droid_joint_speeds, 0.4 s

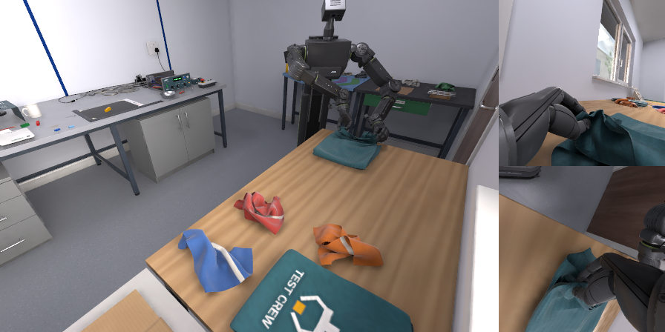R joints 84 4 -118 92 42 -61 -8, 518 44 835, 71 -43 -56, -1 79 -62, 3, tips 14 34 104, 17 50 105, 4 49 105, -11 45 103, -23 46 92. L joints 34 43 -65 80 109 32 -1, 633 202 840, 69 -58 -43, -72 -49 -49, 1, tips 15 -36 102, 17 -50 106, 4 -49 105, -11 -43 102, -23 -45 92. Torso joints 726. Base. Camera 1817 -367 1412, -84 -8 -54, -8 100 -3

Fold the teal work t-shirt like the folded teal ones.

[-0.13, -0.25, -0.15, -0.07, -0.44, -0.56, 0.10, 1.00, 0.000, 0.000, 0.000, 0.000, 0.000, 0.000, 0.000, 0.000, 0.000, 0.000, 0.000, 0.000, 0.000, 0.000, 0.000, -0.03, -0.10, -0.04, -0.22, -0.56, 0.31, 0.67, 1.00, 0.000, 0.000, 0.000, 0.000, 0.000, 0.000, 0.000, 0.000, 0.000, 0.000, 0.000, 0.000, 0.000, 0.000, 0.000, 0.000, 0.000, 0.000, 0.000]
